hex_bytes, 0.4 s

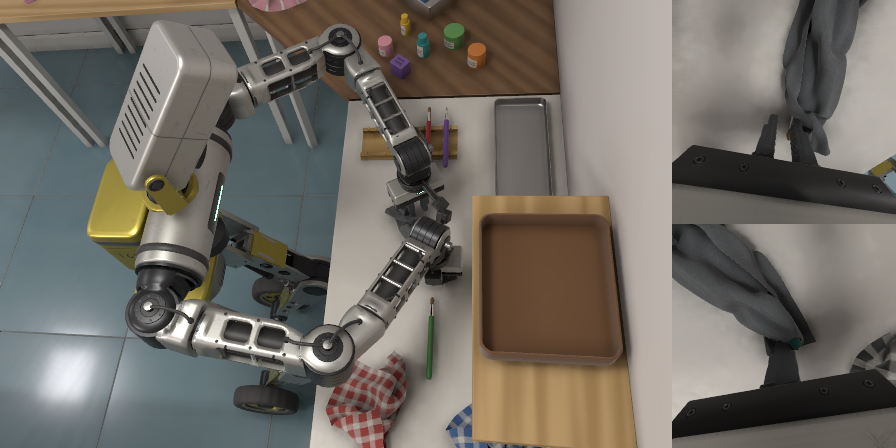R 4 1208 484, 4 100 1, 99 -3 -11, 0. L -25 1197 651, 0 100 0, -93 0 -37, 19. Base. Camera 1222, -15 88 46, 98 17 0

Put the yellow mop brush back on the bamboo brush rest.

800800800800800800FA47FA8718308027FE7E1D45800800800
